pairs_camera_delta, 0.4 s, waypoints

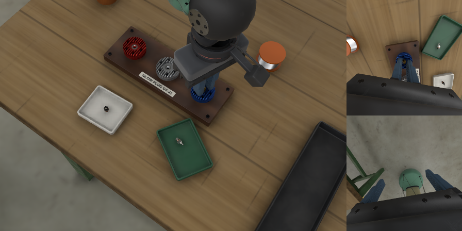R -474 324 259, -3 41 91, -65 69 -33, 110. L 56 -55 653, -3 41 91, -84 48 -24, 13. Camera 619, 3 -41 -91

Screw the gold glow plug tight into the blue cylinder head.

R: position x=+1 y=+0 z=+0 rotation rx=+0.0 ry=+0.1 rz=+0.0 | L: position x=+0 y=-1 z=+2 rotation rx=+0.1 ry=+0.7 rz=+1.6 grip=-13
